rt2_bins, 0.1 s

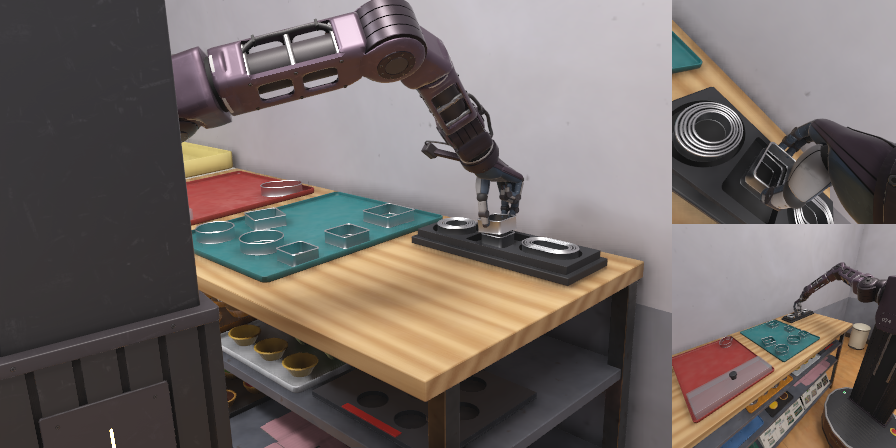R 34 -730 69, -9 -1 -100, 16 -99 0, 48, tips 13 8 105, 20 68 106, 5 68 106, -9 36 47, -18 35 42. Base. Camera -842 104 428, 83 -48 -29, -51 -86 -5

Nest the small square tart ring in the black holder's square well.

0 128 128 127 128 128 128 152 128 128 128 128 128 128 128 128 128 128 128 128 128 128 128 128 128 128
